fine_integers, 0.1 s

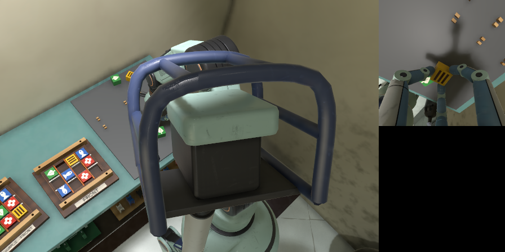R 404 -51 65, 1 0 -100, 11 -99 0, 35, tips 0 -25 145, 23 12 145, -23 12 146. Base. Camera -106 386 1132, 32 -41 -85, -64 -76 12
40450,-5104,6458,31323,1704,76,3477,0,-2466,14504,2295,1219,14519,-2257,1187,14563,0,0,0

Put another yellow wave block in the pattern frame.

40407,-2956,9226,31326,1644,67,2005,0,-1971,14330,1376,806,14171,-1349,773,14196,-15,18,0
